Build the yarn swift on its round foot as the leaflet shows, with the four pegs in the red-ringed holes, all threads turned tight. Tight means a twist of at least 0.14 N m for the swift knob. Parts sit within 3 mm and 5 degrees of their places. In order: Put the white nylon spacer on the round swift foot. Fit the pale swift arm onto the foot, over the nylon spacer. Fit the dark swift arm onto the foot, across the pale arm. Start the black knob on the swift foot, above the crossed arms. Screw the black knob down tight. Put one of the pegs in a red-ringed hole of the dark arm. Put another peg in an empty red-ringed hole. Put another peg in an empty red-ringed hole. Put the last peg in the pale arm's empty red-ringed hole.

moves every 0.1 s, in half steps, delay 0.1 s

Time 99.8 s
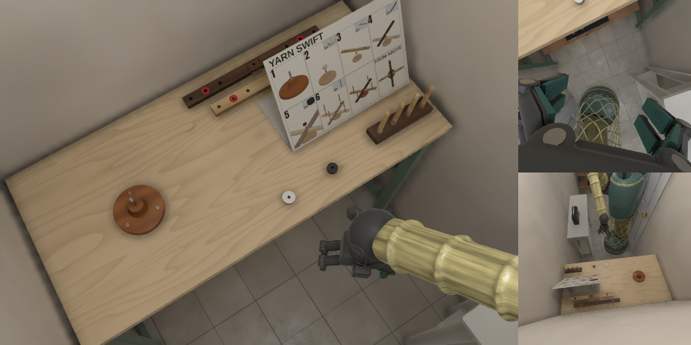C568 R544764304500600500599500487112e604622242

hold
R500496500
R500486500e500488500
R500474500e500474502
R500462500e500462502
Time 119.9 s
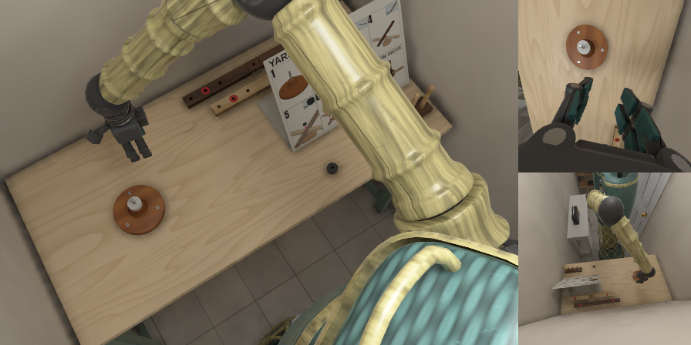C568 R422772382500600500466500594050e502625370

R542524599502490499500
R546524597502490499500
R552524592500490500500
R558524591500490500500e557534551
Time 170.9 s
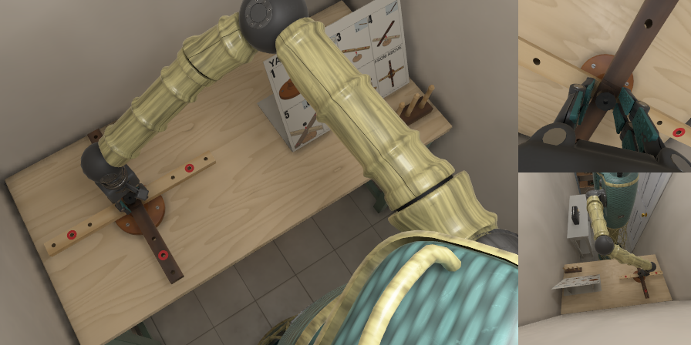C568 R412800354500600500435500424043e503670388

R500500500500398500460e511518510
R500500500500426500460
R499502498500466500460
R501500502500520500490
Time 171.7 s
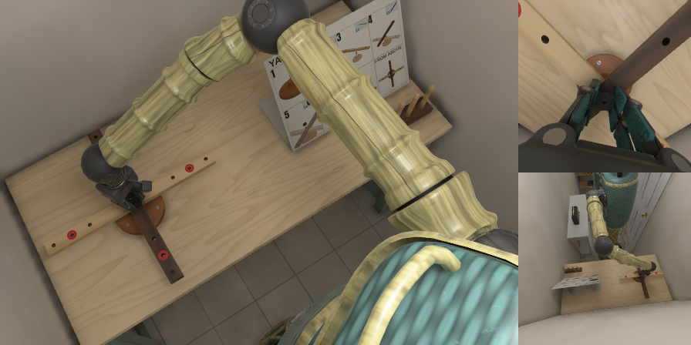C568 R412800354499600500444500417027e504671389

R503500501500604500500e488480489
R504500502500606500500e488482489
R504500502500606500500
R504500502500604500500e491480489
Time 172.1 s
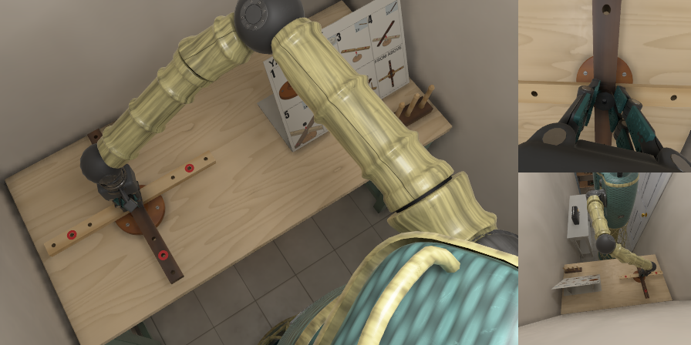C568 R412800354500600500402500481027e501668387

R504500502500604500500
R504500502500606500500e485476484
R506500501500606500500
R506500501502604499500e481472479
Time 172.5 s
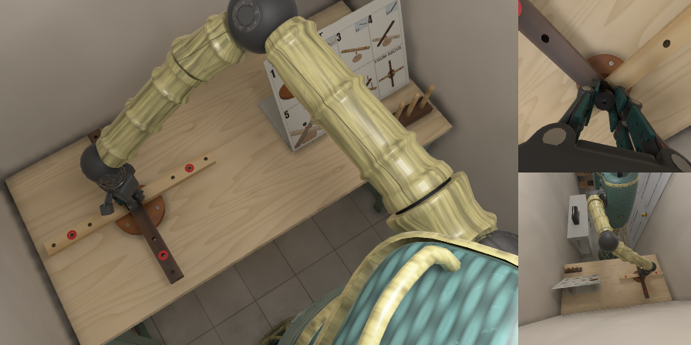C568 R412800354500600499416500555027e498663384

R506500501502604499500
R506500501502606499500e482470476
R506498501500606500500
R506498501500604500500
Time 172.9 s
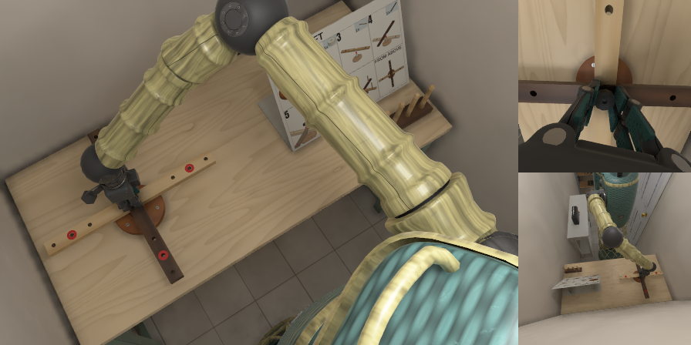C568 R412800354499600500479500598026e494658379

R504498500501604497500e472468463
R504498500501606497500
R504498500500606500500
R504498500500604500500e473468458
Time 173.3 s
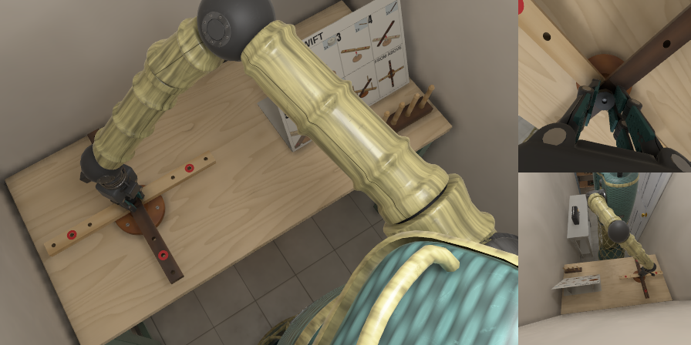C568 R412800354500600500554500584026e489651372

R504498500499604498500
R504498500500606500500
R504498500500604500500e469472448
R503498498500604500500
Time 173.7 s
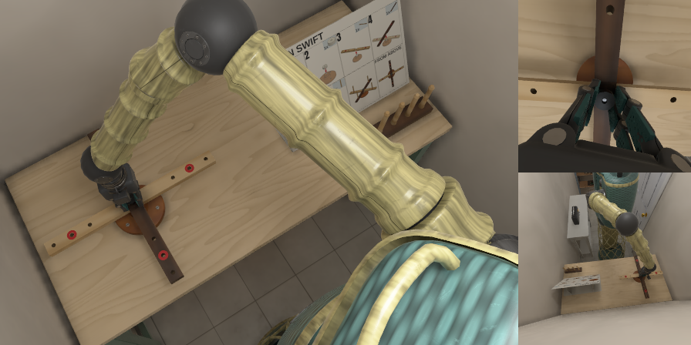C568 R412800354500600500597500523026e482644361

R503498498500606500500e471478447
R503498498500606500500
R503496498500604500500
R503496498500574500500
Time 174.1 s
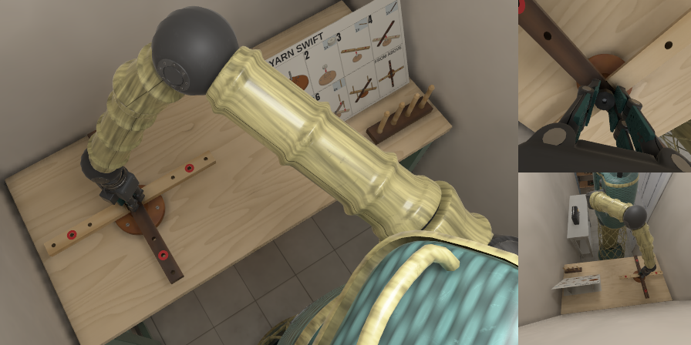C568 R412800354500600500585500448026e476640351

R503496498500532500500
hold
hold
R502498499500500500500
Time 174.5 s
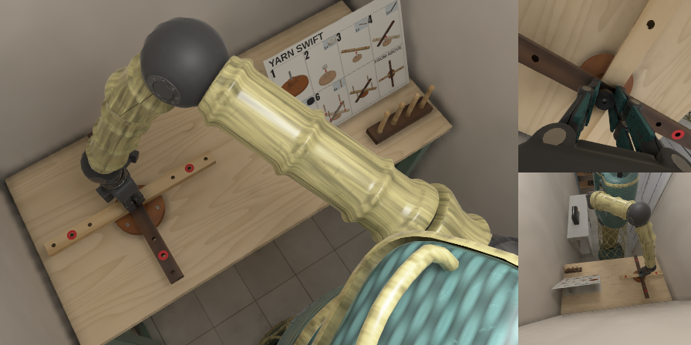C568 R412800354500600500571500430026e473639345

hold
hold
hold
R500500500500500500500
hold
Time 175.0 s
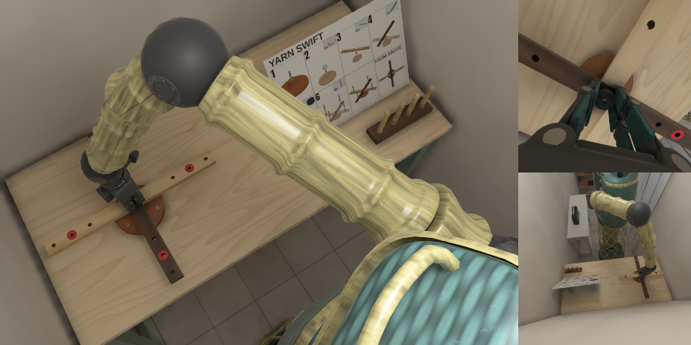C568 R412800354500600500572500430026e473639345

hold
hold
R502498499500498500516
R502496499500488500500
R502496499500452500500
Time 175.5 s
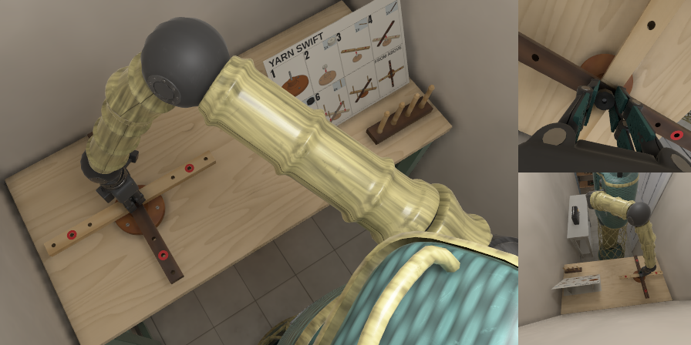C568 R412800354500600500573500432036e473639345

R502498499500414500500
R501502502500396500500e530520557
R500502500502392499500
R500500500502392499500e532526558
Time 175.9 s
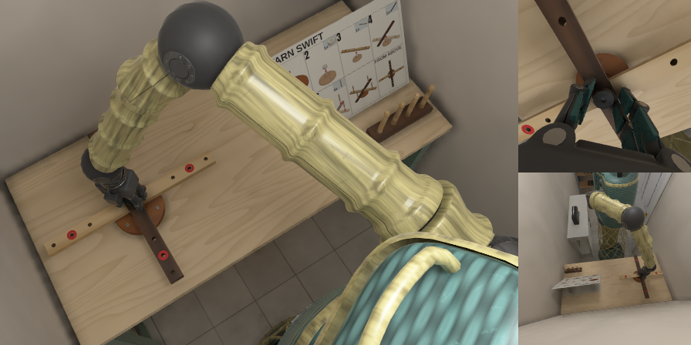C568 R412800354500600500599500490042e478641353

R499498498500392500500
R501500502499392498500
R501500502499392498500e532532550
R500502500500392500500
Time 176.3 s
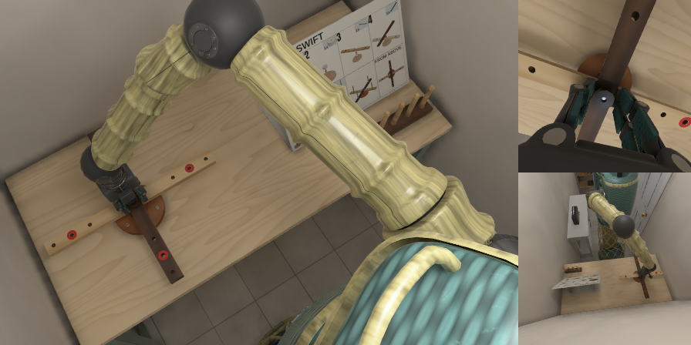C568 R412800354500600500575500566042e485646365

R499500498500392500500e531534544
R501500497500392500500
R500500500500392500500e528530537
R500500500500392500500
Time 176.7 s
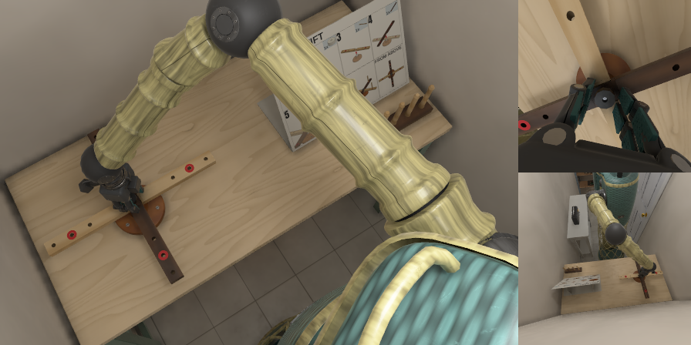C568 R412800354500600500502500600042e491654375

R500500500500392500500e524530530
R502500499500394500500e523532528
R502500499500396500500
R500502500500396500500e517526520
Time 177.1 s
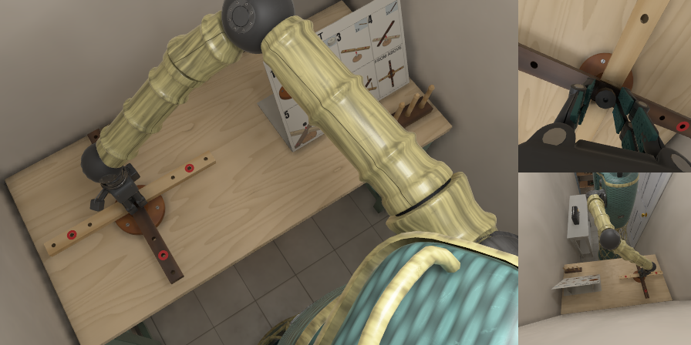C568 R412800354500600500428500570042e497660382

R500500500502398499500e517528520
R499500498502398499500
R499500498500396500500e514522515
R500500500499396498500
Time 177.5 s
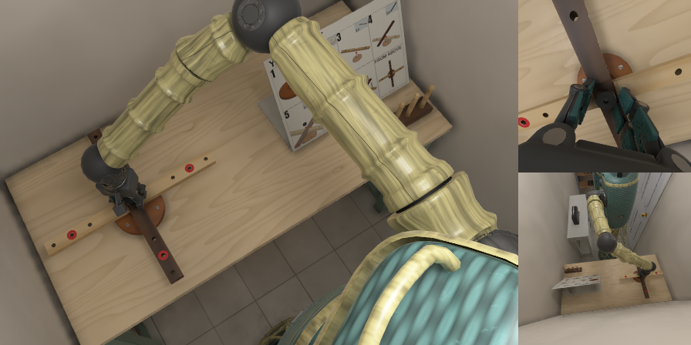C568 R412800354500600500400500499042e500666385

R503502501499396498500e513522513
R500500500500398500500e512518511
R500500500500396500500e512520511
R499498498500396500500
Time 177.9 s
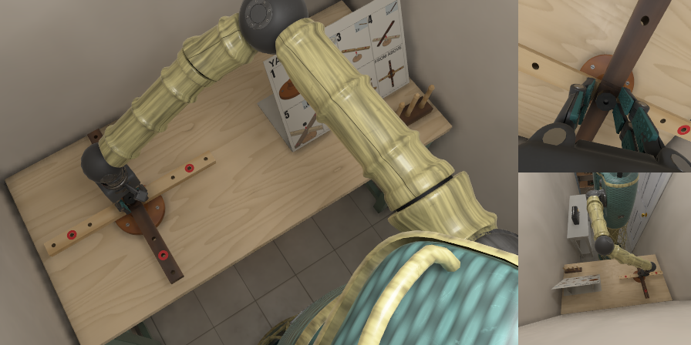C568 R412800354500600500431500428042e503670388

R502500499500398500500e507516507
R500500500500416500460
R498502501500452500460
R498502501500502500460e501506502
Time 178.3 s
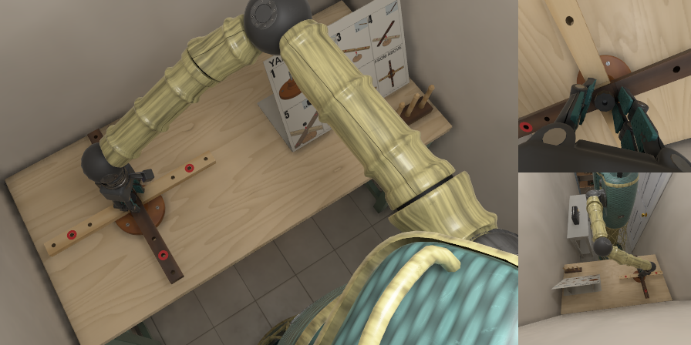C568 R412800354500600500491500400033e505673390

R501502502500556500500e500500500
R501502502500592500500
R501502502500604500500e489482490
R501502502500606500500e493484493
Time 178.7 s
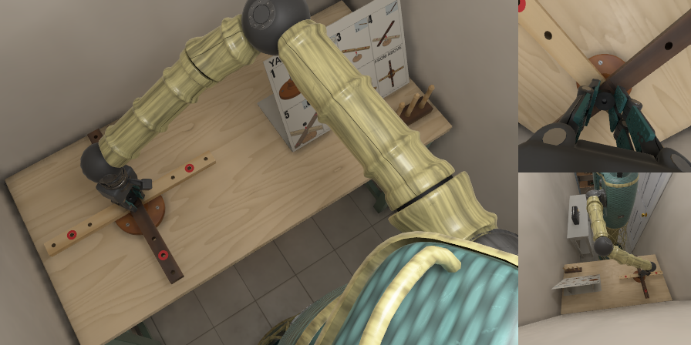C568 R412800354500600500449500414027e504672389

R502502503500606500500e493484493
R502500503500604500500
R502500503500604500500e488482489
R502500503502604499500
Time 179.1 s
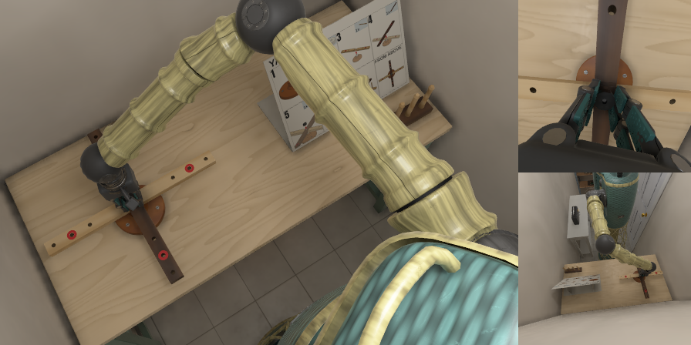C568 R412800354500600499403500475027e502669387

R502500503502604499500e486478485
R502500503502606499500
R504500502500606500500e485476484
R504500502502604499500e488476484
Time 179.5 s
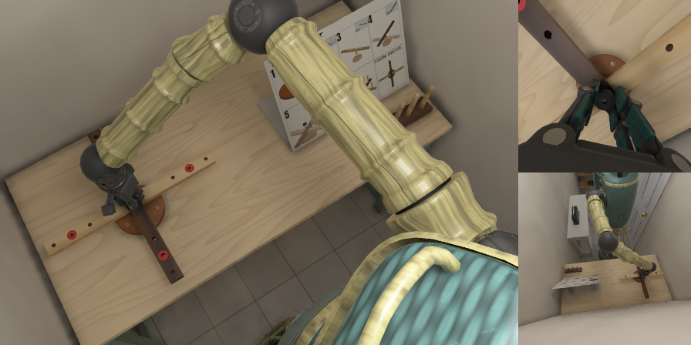C568 R412800354500600499413500550027e499664384

R504500502502604499500
R504500502502604499500
R504500502502604499500e478472474
R504500502500604500500
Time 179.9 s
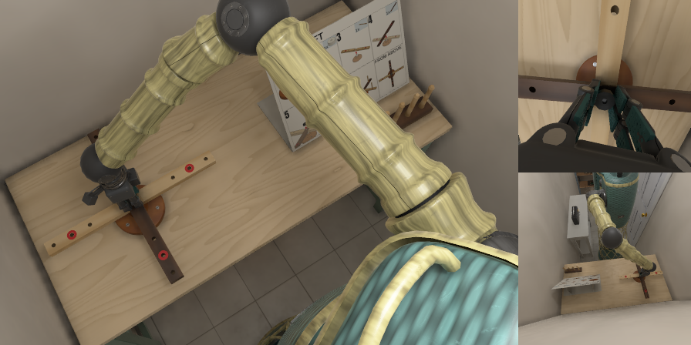C568 R412800354500600500473500596026e495658379

R504500502500604500500
R504500502502606499500e472468463
R503500501502606499500
R503498501500604500500
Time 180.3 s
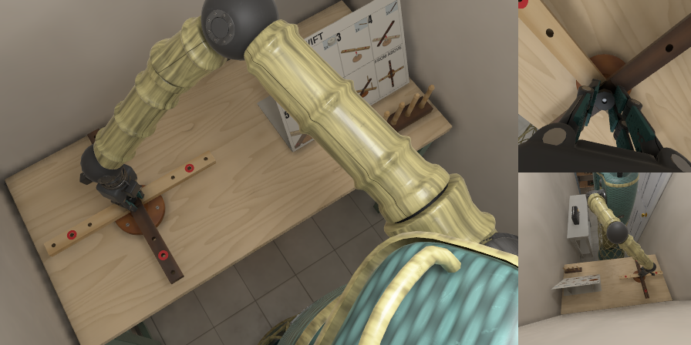C568 R412800354499600500549500587026e490652373

R503498501500604500500e471468455
R503498501499604498500
R503498501499604498500
R502498499500604500500e468474447
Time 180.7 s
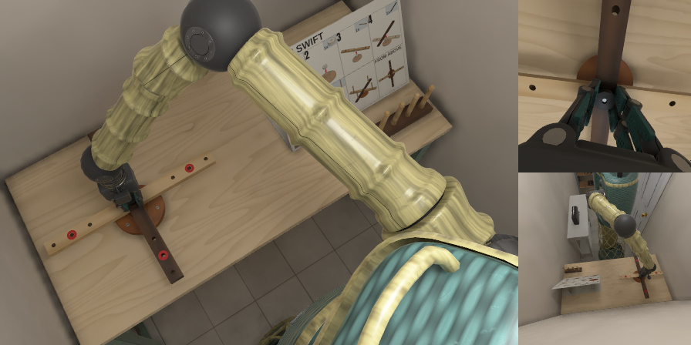C568 R412800354500600499596500528026e484646364

R502498499502604499500
R502498499502604499500e470478446
R502498499500604500500
R502498499500582500500
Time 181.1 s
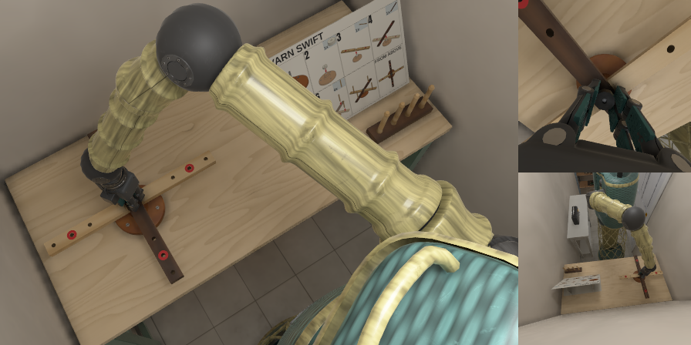C568 R412800354500600500588500452026e477641353

R502498499502542499500
hold
hold
R502498499500496500516
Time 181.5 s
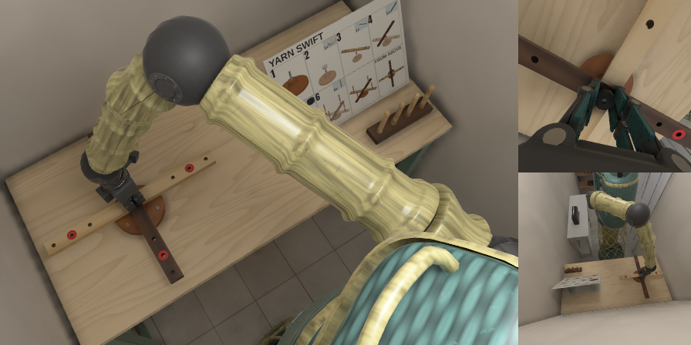C568 R412800354500600500571500429026e474639346

R502498499500486500500
R500498500500450500500
R501498502500412500500e528514551
R501500502500394500500
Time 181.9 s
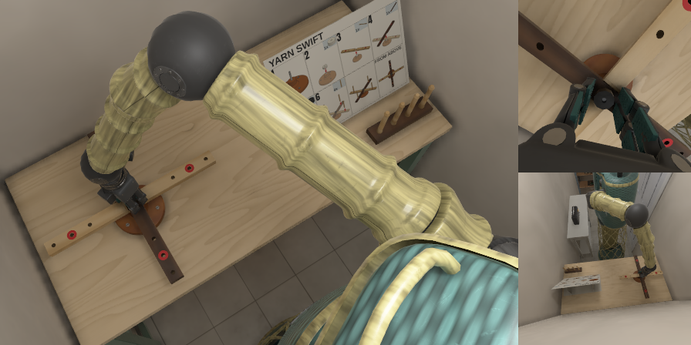C568 R412800354500600500587500450042e475640349

R501502502500392500500e533524559
R500500500500394500500
R499500498502394499500e533530555
R500500500502392499500
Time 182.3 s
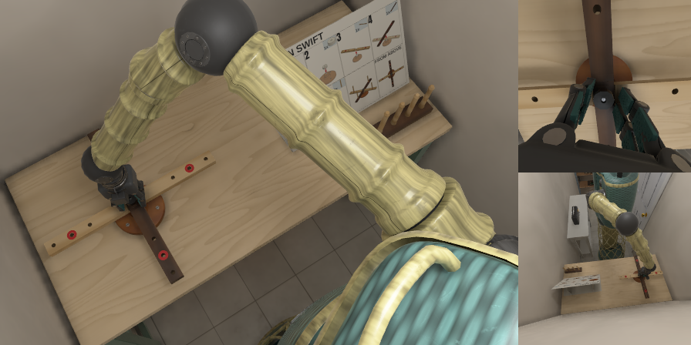C568 R412800354500600500595500530042e482644361

R501500502499394498500
R500500500499394498500e532532546
R502500499500392500500
R500500500500392500500e527534538
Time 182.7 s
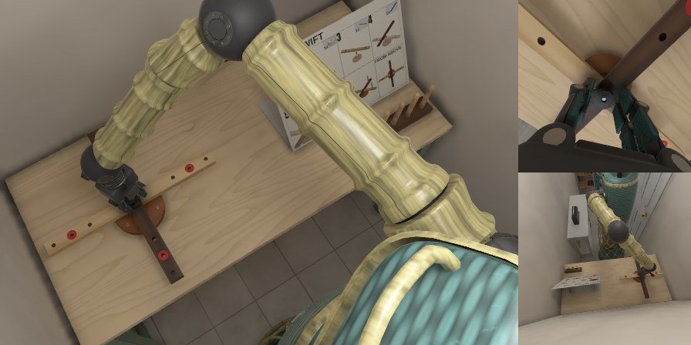C568 R412800354500600500544500590042e489651372

R500500500500392500500
R500500500500394500500e525532531
R502500499500394500500
R499502498500396500500e520528523
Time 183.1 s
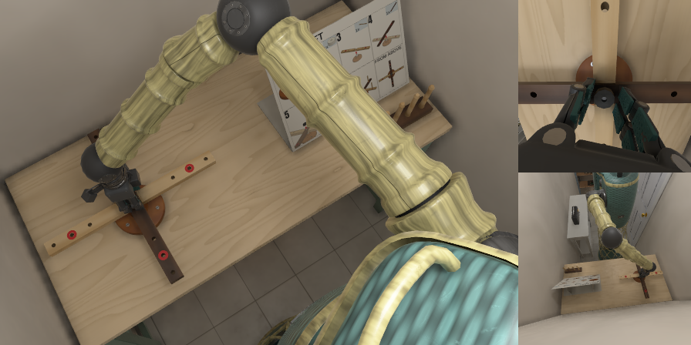C568 R412800354500600500464500593042e495658380

R499502498500396500500
R500500500502398499500e517526520
R500500500502398499500
R502500499500398500500e515524516
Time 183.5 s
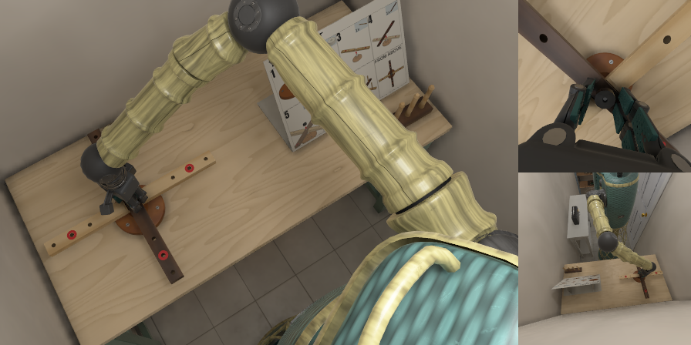C568 R412800354500600500408500540042e499664384

R501498497500398500500
R502500499499398498500e513522513
R500500500499398498500
R500500500500398500500e512520511
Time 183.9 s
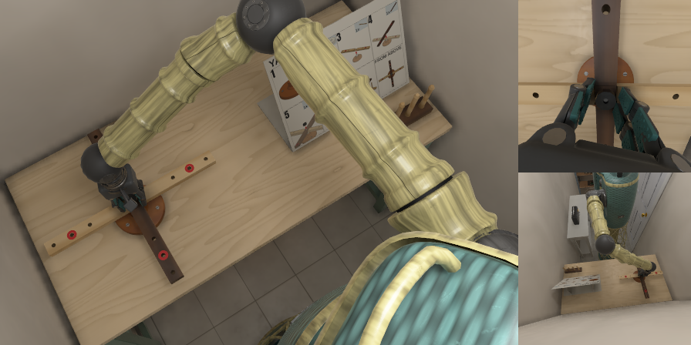C568 R412800354500600500407500464042e502669387

R500500500500398500500
R500502500500418500460e507516507
R500502500500458500460
R500502500500486500460
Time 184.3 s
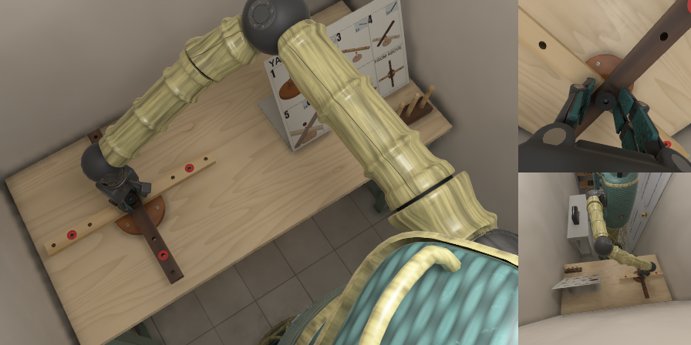C568 R412800354500600500448500415042e504672389

hold
hold
R499498498500500500463
hold
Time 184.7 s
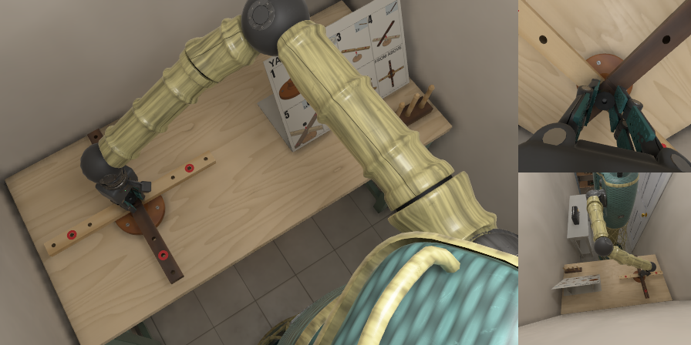C568 R412800354500600500451500413027e504673389

hold
hold
R503500501500544500500e481464481
R503500501500588500500
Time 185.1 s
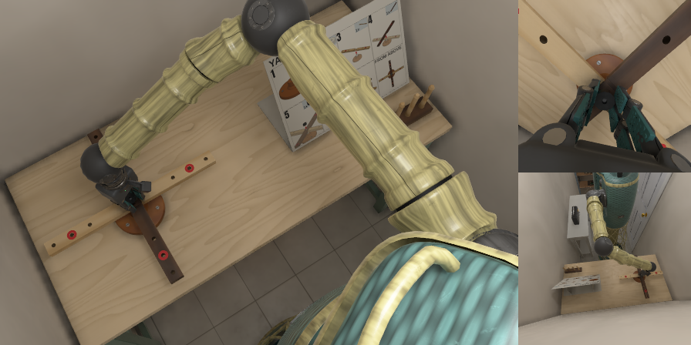C568 R412800354500600499447499415027e504673389

R503500501502602499500
R504500502502602499500e484472482
R504498502500604500500
R504498502500604500500e484476482
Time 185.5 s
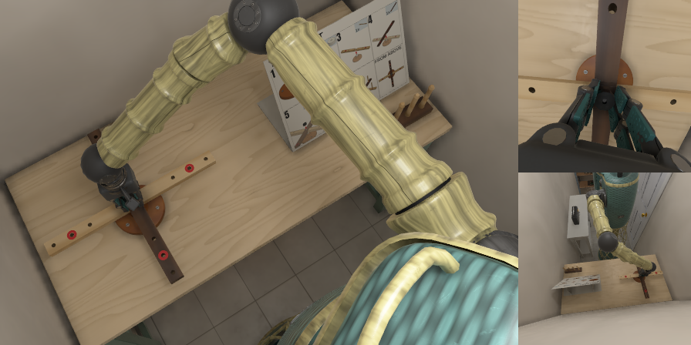C568 R412801354500600500403499474027e499665384

R504498502502606499500
R503498501502608499500e479470475
R503498501500610500500
R503498501500610500500
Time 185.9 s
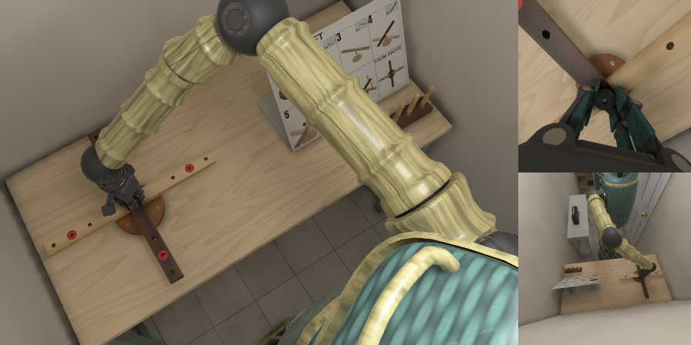C568 R412801354500600500414500552027e495659380

R503498501502608499500e474470467
R503498501502608499500
R503498501500604500500
R503498501500596500500e477476467
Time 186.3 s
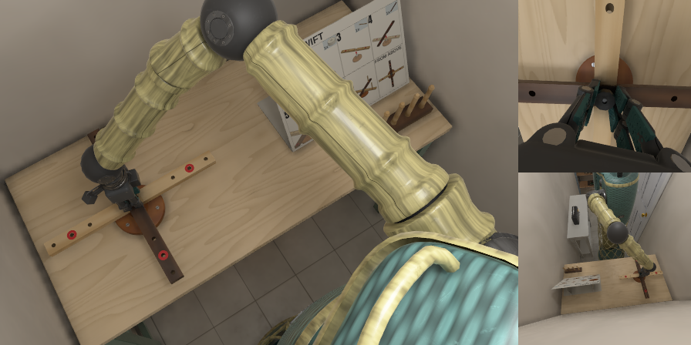C568 R412801354500600500478500598027e490652373

R503498501500594500500e482478471
R503498501500600500500
R503498501500606500500e471472455
R503496501500610500500
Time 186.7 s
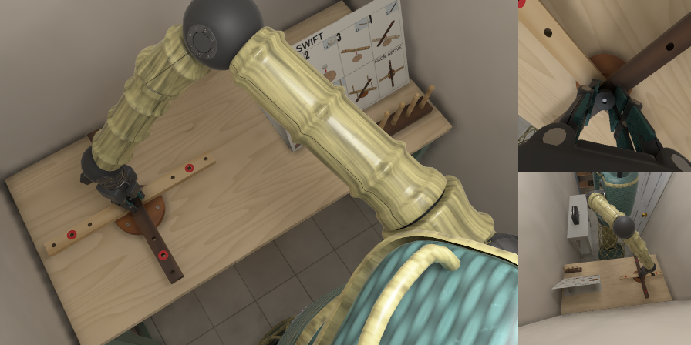C568 R412801354500600500550500587027e484647365

R503496501500596500500
R503496501500564500500
R503496501500538500500
R503496501500530500500e495494489
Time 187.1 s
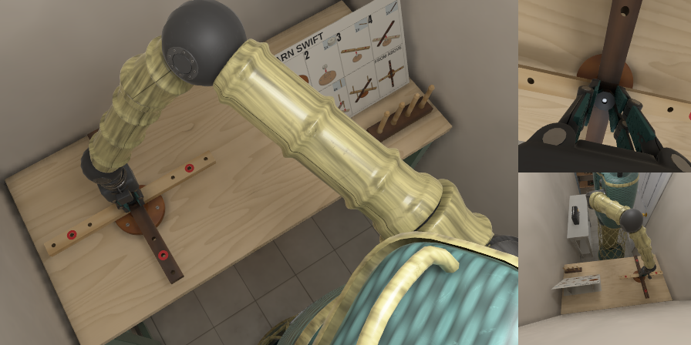C568 R412801354500600500590500544027e479642356

R503496501500528500500
R503496501500526500500
R503496501500526500500
R503496501500528500500
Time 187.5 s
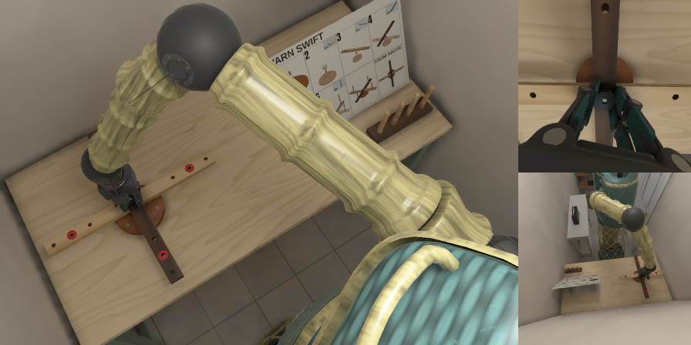C568 R412801354500600500597500525027e477641353

R502496499500524500500
R502496499500518500500
R503496501500512500500
R503496501500510500500
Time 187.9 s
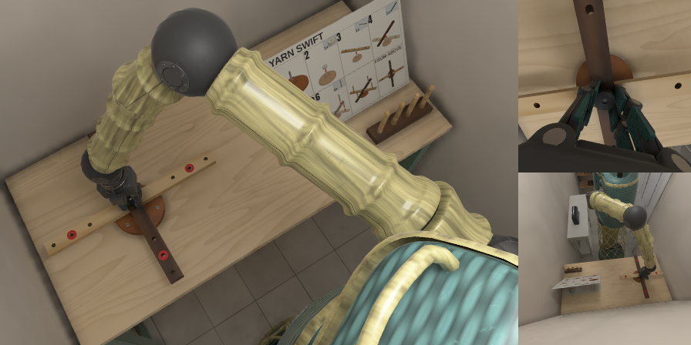C568 R412801354500600500600500510027e476641350

R502498499500498500500
hold
hold
hold
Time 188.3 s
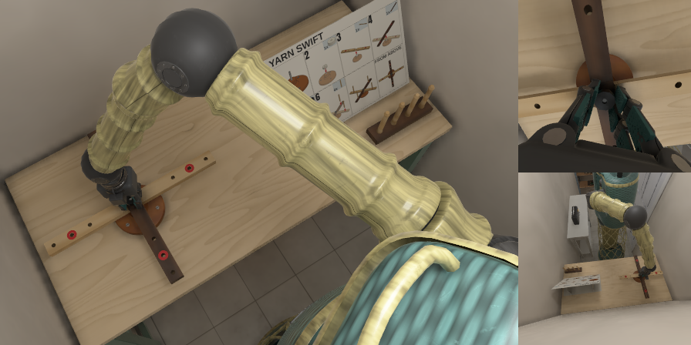C568 R412801354500600500600500509027e476641350

hold
R500498500500514500500
R500498500500528500500
R500498500500522500500
hold
